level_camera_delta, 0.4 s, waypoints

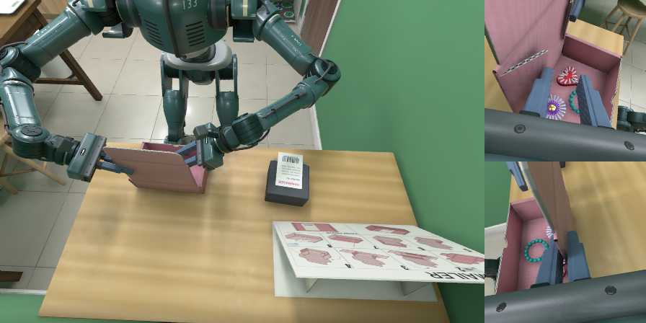R -295 529 264, 86 50 -6, -7 0 -100, 7. L -162 526 290, -86 50 -12, -14 0 99, 30. Base. Camera 670, 1 88 48, 100 -1 0

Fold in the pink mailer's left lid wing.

R499505500501500501493 L495500491500499500501 B500500500
